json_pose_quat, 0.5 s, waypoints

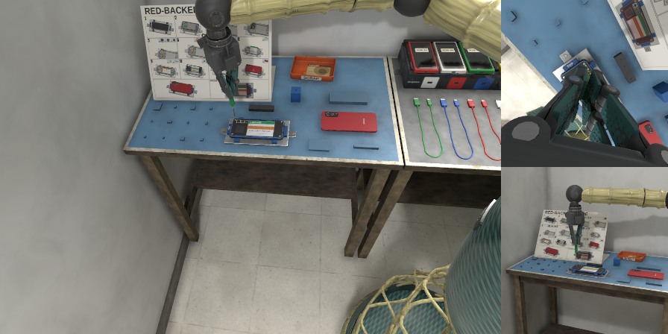R 863 -17 973, -1 -1 -100, -26 -96 1, 6. Base. Camera 271 425 1585, 46 -37 -81, -72 -69 -9
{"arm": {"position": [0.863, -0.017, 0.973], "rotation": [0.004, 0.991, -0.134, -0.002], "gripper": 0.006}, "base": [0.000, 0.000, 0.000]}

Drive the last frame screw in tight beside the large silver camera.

{"arm": {"position": [0.863, -0.017, 0.954], "rotation": [0.004, 0.991, -0.136, -0.003], "gripper": 0.000}}
